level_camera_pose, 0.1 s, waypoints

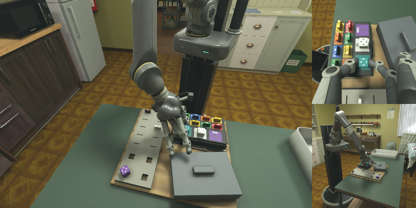R 110 496 395, 53 84 -13, -27 2 -96, 21, tips 0 -25 175, 30 106 172, 0 20 177, -30 120 161. Base. Camera 580, -1 68 74, 100 1 0
R527624349553584487473502404021t500500500i500500500m500500500r500500500 B500500500

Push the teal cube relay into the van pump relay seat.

R527623349553584488474502404007t500523491i500506495m500467485 B501500500
